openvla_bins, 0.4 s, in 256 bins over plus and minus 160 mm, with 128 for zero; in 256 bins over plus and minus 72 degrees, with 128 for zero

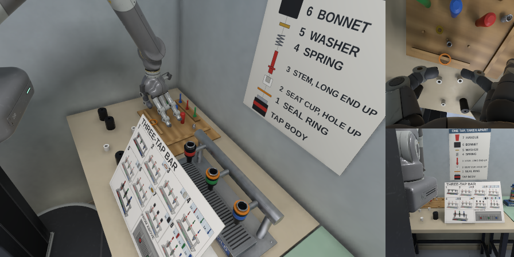R -170 -80 1024, -6 76 65, 73 47 -49, 47, tips 0 -36 158, 30 125 157, 0 34 160, -30 125 157. Camera 703, 6 -76 -65

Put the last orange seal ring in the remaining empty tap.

119 138 144 128 126 126 79 128 128 128 128 128 128 128 128 128 128 128 128
